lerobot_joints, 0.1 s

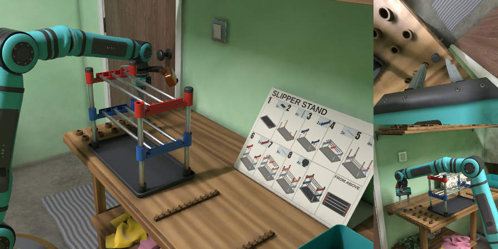R joints -40 14 91 0 75 48, 625 466 80, 0 0 -100, 15 99 0, 48. Base. Camera 428 -1048 671, 23 88 -41, 97 -25 2
{"j1.pos": -39.5, "j2.pos": 14.0, "j3.pos": 90.9, "j4.pos": 0.0, "j5.pos": 75.1, "j6.pos": 48.4, "grip.pos": 44, "forward.pos": 0.0, "left.pos": 0.0, "turn_left.pos": 0.0}

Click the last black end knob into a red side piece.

{"j1.pos": -39.6, "j2.pos": 14.3, "j3.pos": 92.1, "j4.pos": 0.0, "j5.pos": 73.6, "j6.pos": 48.4, "grip.pos": 44, "forward.pos": 0.0, "left.pos": 0.0, "turn_left.pos": 0.0}
